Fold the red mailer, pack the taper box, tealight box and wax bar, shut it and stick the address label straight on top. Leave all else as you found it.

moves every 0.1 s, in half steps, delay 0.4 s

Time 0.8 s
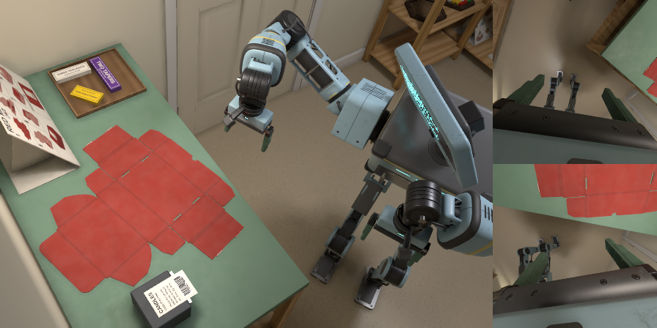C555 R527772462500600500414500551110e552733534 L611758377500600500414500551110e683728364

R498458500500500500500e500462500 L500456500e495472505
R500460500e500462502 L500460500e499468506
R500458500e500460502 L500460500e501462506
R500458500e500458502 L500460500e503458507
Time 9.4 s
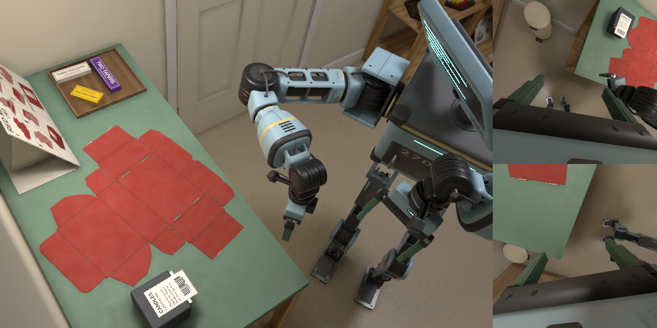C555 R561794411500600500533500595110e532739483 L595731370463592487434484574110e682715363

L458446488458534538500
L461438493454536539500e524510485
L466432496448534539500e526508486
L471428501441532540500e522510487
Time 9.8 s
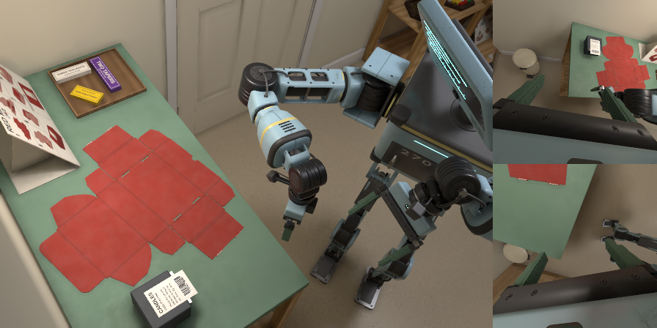C555 R561794411500600500533500595110e532739483 L584723366437575480458489590110e686716360

L476426505433532540500e520514486
L482428508425530538500e517514488
L487434513420526537500e517510490
L493440523416524536500e517512490
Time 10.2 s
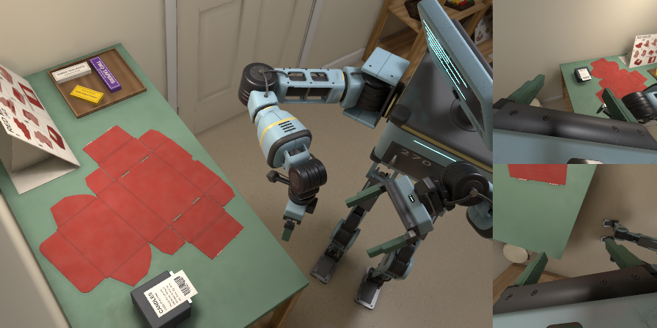C555 R561794411500600500533500595110e532739484 L575707365411539477485522596110e691718357

L500450535414522533500e512514491
L504466546413520529500e514514491
L509478558411520529500e510514492
L517494568410522526500
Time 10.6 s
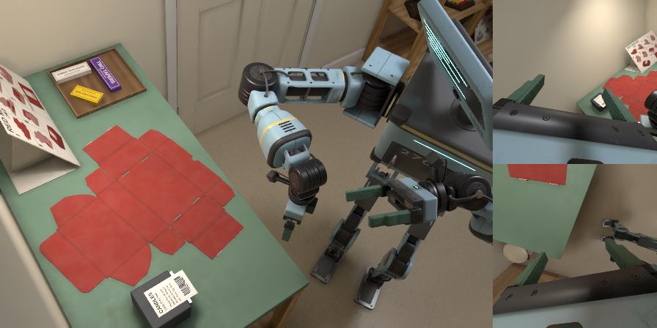C555 R561794411500600500533500595110e532739484 L572692368401500485490572569110e695721354

L522514575408524524500
L525532578406524523500
L529552579407526521500
L533570578407528519500
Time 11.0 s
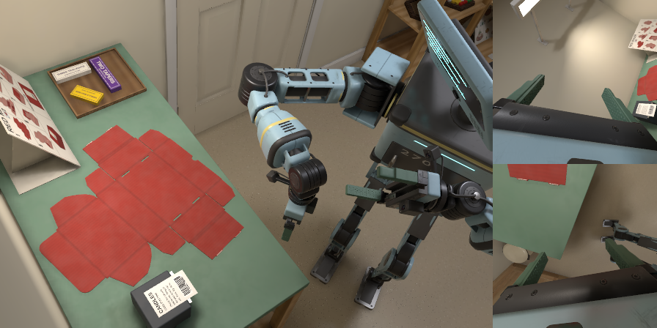C555 R561794411500600500533500595110e532739484 L575687381403477510478597511110e698723353

L537586570408528517500
Re500500498 L541602561410530516500e514512495
Re500500502 L544614547411532512500e512514493
Re500498500 L548626534414532509500e512512494
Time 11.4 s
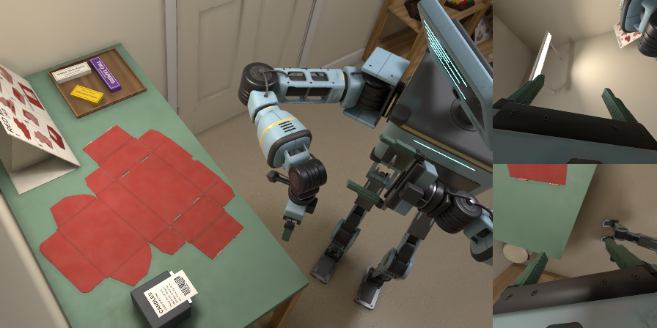C555 R561794411500600500533500595110e532739483 L580696396411479540461582457110e700725351

L551628520416534507500e514510495
L552630504419536506500e511506496
L554630490421536502500e511508496
L555624476426536499500e511508496
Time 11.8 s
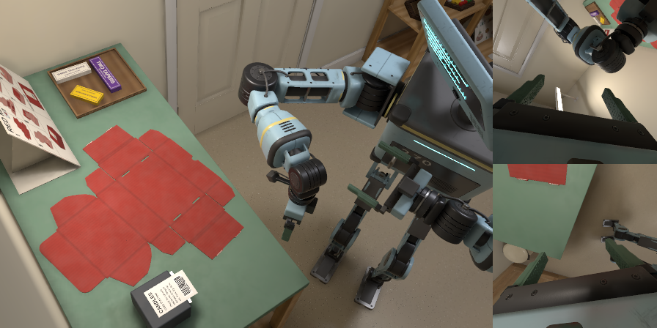C555 R561794411500600500533500594110e532739484 L591723409426512566438527426110e704728350

L556620464429536496500e511506496
L556610454433534495500e507508497
L556600445436534491500e511508496
L555588441441532490500e509504498
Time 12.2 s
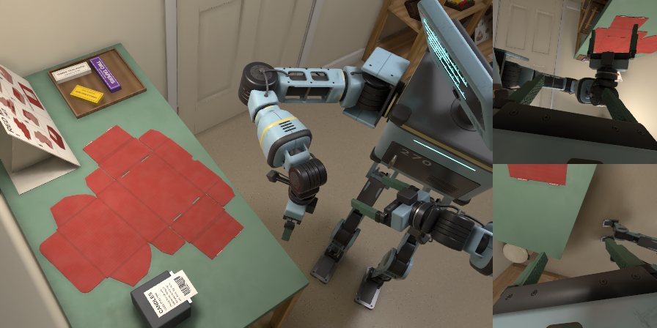C555 R561794411500600500533500595110e532738484 L601748408441546566422487439110e706730349

L552576436445530489500e509504498
L550566434450528486500e509504498
L547556433454526485500e509504498
L544546436458522486500e504506499
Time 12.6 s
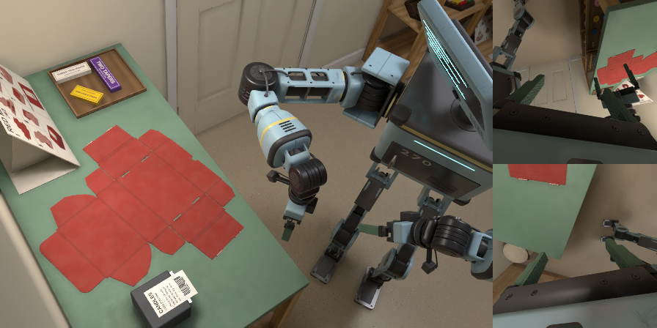C555 R561794411500600500533500595110e532739484 L613771397459578548409468474110e709732348

L541538440460520485500e504504499
L538528443464518486500e504504499
L533522448468516486500e504502499
L531518454473514485500e500502500
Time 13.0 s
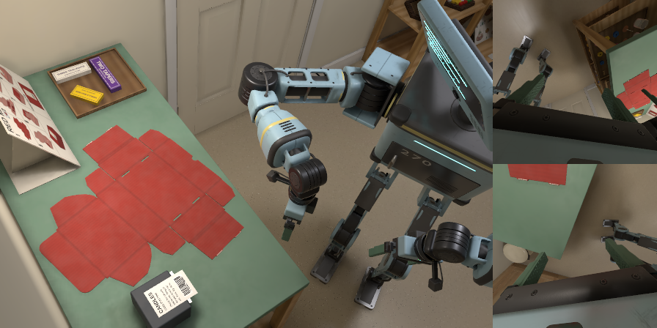C555 R561794411500600500533500595110e532739484 L624786382475594522404473505110e711734347

L526510461476512488500e502498500
L522508468481510492500e506500499
L517506473485508492500e504502499
L513506478489506493500e500502500
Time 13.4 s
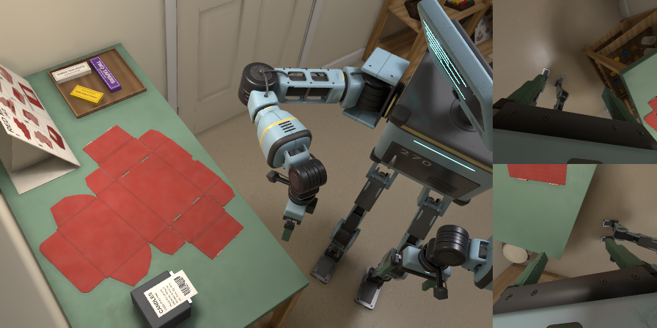C555 R561794411500600500533500595110e532739483 L632792370487599499404487523110e712735347

L509504486491504494500e498504500
L506500493
hold
hold
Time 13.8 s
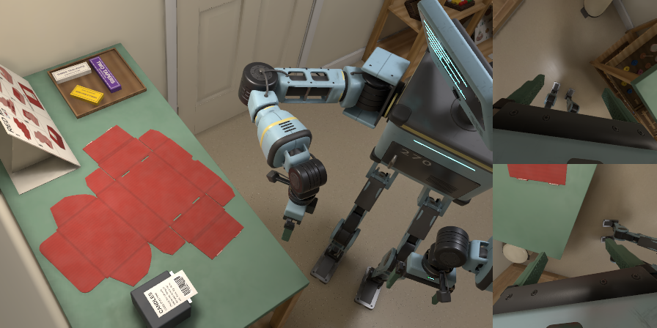C555 R561794411500600500533500595110e532739483 L636794363493599487405497531110e713735347

hold
hold
B500498499
B501496498
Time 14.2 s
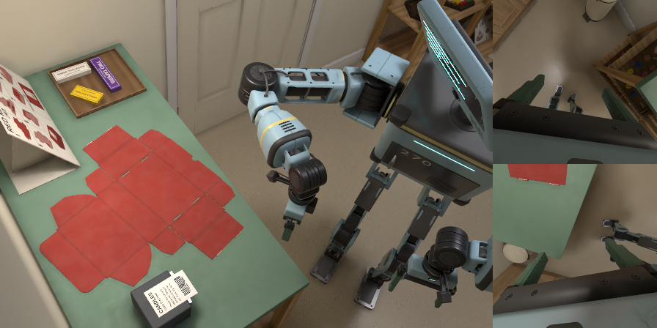C555 R561794411500600500533500595110e532739483 L638794362494599484405500532110e713736347

B502493496
B503489495
B504486494
L498500500 B505483492
B506480490
B506478489
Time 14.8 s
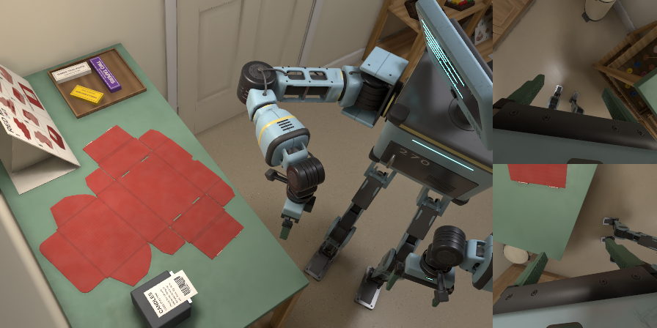C555 R559794413500600500533500594110e530739485 L635794363494599484406500533110e711736347

B507475488
B507473487
B508471486
B508469485
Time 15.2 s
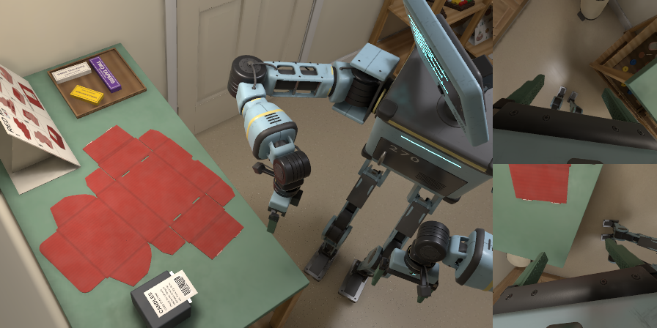C555 R550794417500600500536500593110e523739490 L625794365494599484406500535110e700736348

B509467484
B509465484
B510464483
B510463482
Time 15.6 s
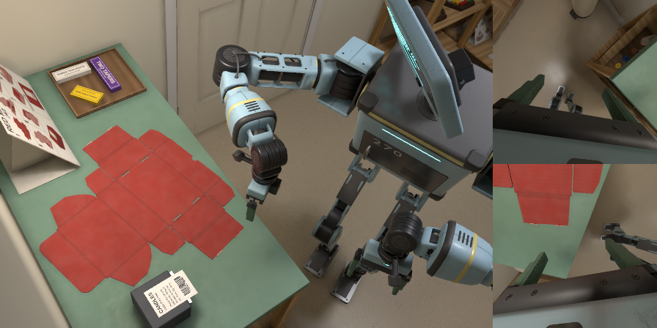C555 R536794426500600500539500592110e512739500 L609794371493599484408500539110e684736351

B510462482
B510461482
B510461481
B510461481
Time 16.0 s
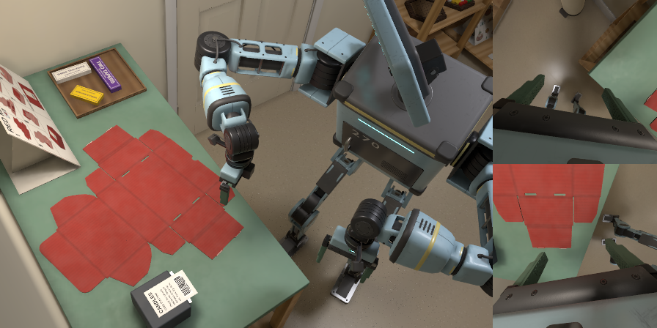C555 R516794439500600500544500590110e495739516 L586794380492599485410500544110e656736357

B510461482
B510462482
B510463482
B510464482
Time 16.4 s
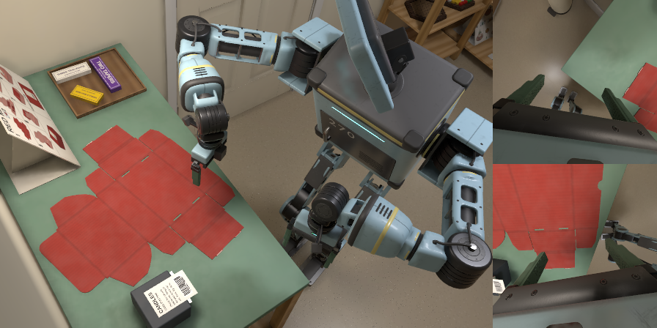C555 R498794454500600500550500587110e480739532 L564794391492599485413500549110e632736363

B510464483
B509466484
B508468485
L502500500 B508470485
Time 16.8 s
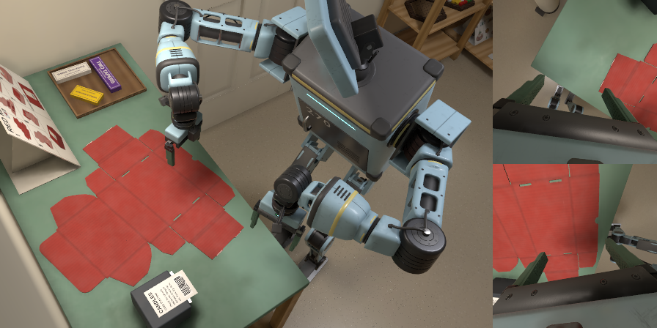C555 R482794467500600500554500584110e471739544 L545794401491599486416500553110e615736369

B508471486
B507474487
B507476489
B506479490
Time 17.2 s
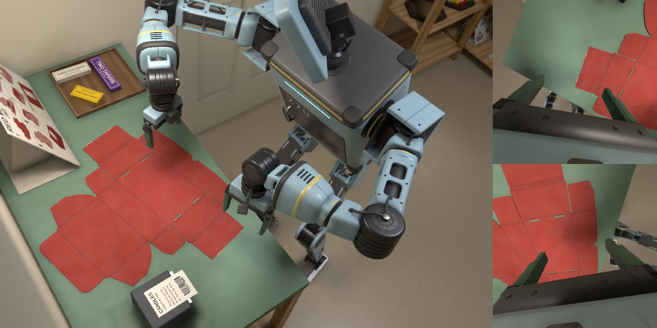C555 R467794481500600500558500582110e459739559 L526794412490599486418500558110e595736377

B505482491
B504485493
B503487494
B503491495
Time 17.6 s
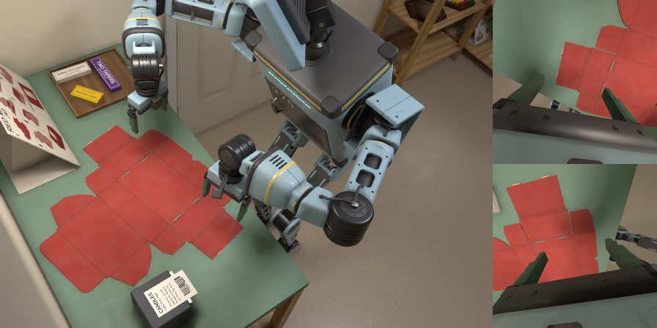C555 R454794494500600500561500579110e449739573 L511794423490599486421500561110e576736385

B502494497
hold
hold
hold
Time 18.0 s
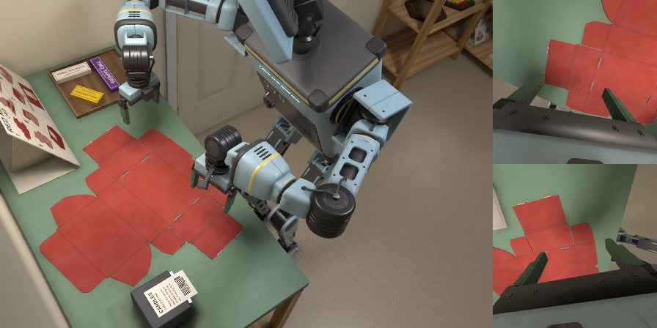C555 R449794500500600500563500578110e446739578 L504794427489599487422500563110e570736388

E510504
E536513
E569524
E596533
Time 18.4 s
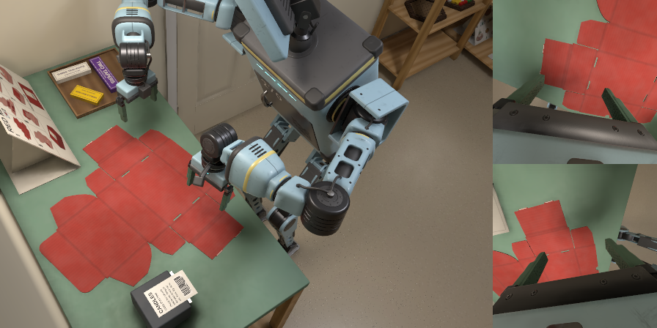C555 R448794502500600500563500577110e445739579 L502794429489599487422500563110e568736388

E606537
E596533
E567523
hold
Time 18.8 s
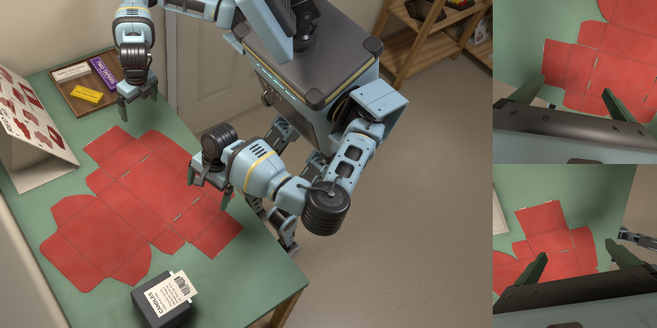C555 R448794502500600500563500577110e445739579 L502794429489599487422500563110e568736388

hold
hold
hold
hold
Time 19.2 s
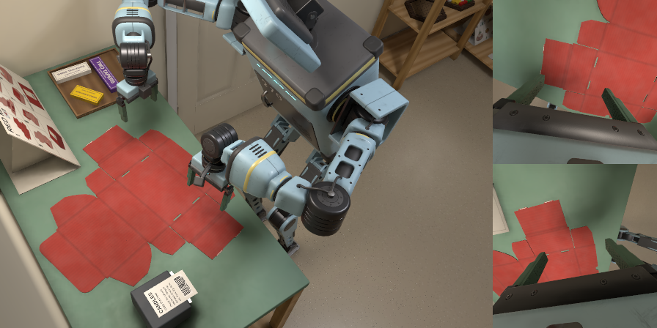C555 R448794502500600500563500577110e445739579 L502794429489599487422500563110e568736388

hold
R523524489499500502500 L465524516497500501490
R544548480 L430550532494500504500
R550558476497500501500 L416560538494502504500
R551556474496502503500 L417558536493502505500
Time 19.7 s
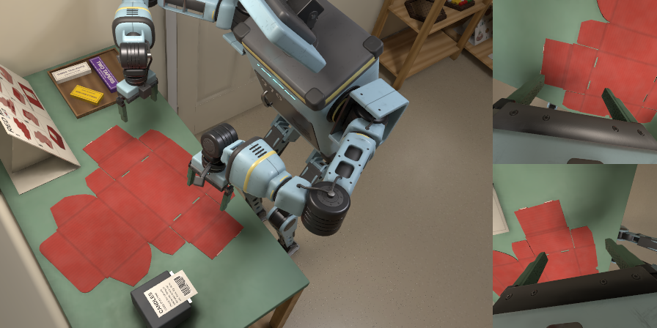C555 R448794502500600500563500577110e445739579 L502794429489599487422500563110e568736388

R553556475496502503500 L425558534493502505500
R550558476496500503500 L433560531493502505500
R539564480e497526467 L451566522
R526568484499500502500e498526468 L474568511
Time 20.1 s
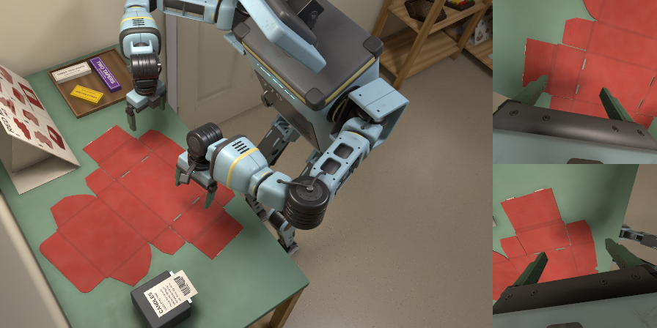C555 R455802498499600499563502577110e444742575 L490802434488598484423501563100e556740395

R511560488 L489558504499500502500
R500548491 L497542501
R496532496 L499528502
R498520499 L499520502
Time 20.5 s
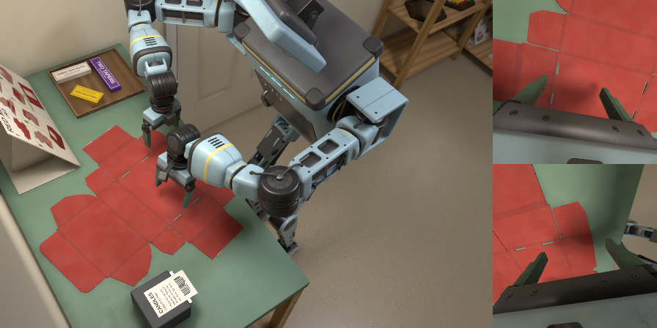C555 R466815493497600497564504577110e443748568 L476816440485597480423502564100e544748406

R500510500 L502518501
hold
hold
R496504498
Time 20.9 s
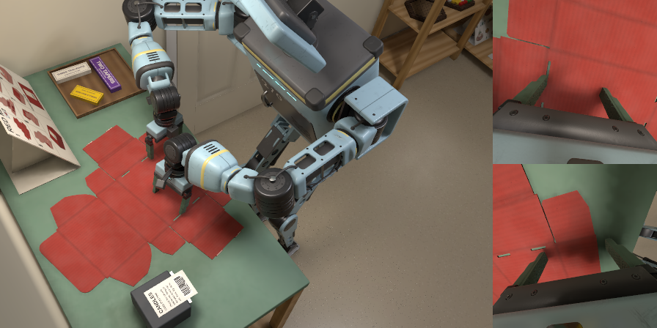C555 R467826491497600496564505577110e443753564 L474825441484597479423501564099e543753408

hold
hold
R491504491
R486506484497500501496
R484510483500500500500
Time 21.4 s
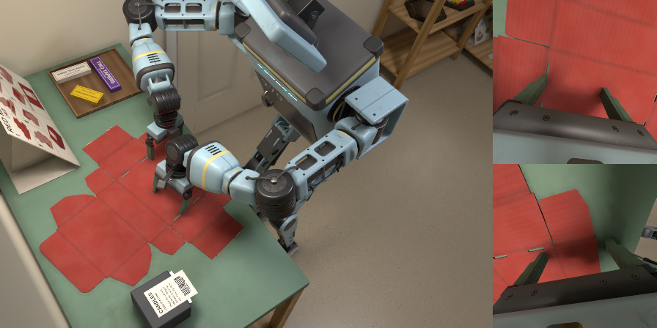C555 R468827491497600497564504577110e443754564 L474825441483596480423499564099e543754407

R488516487500500500496
R493516492500500500500
R496516496501500498496
R496516496502500496500
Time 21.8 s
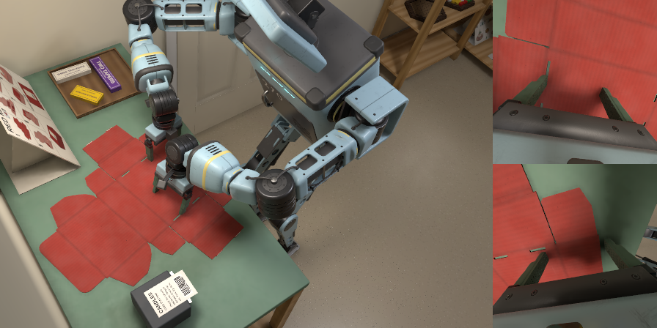C555 R467827490498600498564503577107e443754563 L474825441482596480423499564099e543754407

R496516496504500496500
R496512496505500494500
R496510496510500489500
R496506496516500486500
R494502495520500483506
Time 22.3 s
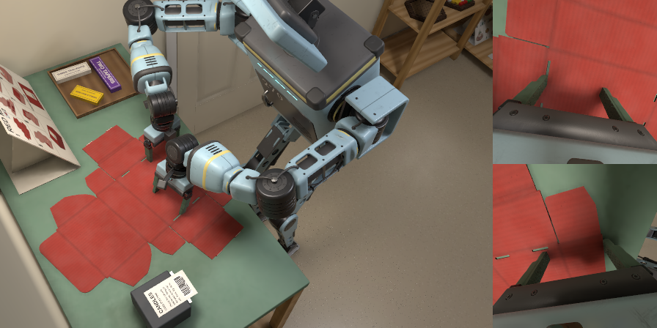C555 R466828489498600499564502577102e443754561 L474825441482596480423499564100e543754407

R493500492523500480500
R493498492523500480500
R491496491523500480506
R493494492525502477506
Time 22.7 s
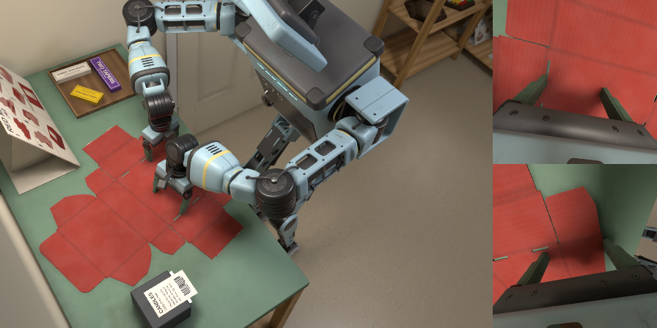C555 R466826489504600506564493577102e443753558 L474825441482596480423499563100e543754407

R493494492524500479506
R493494492523500480506
R493494492522500482506
R493494492517500484500e509500460
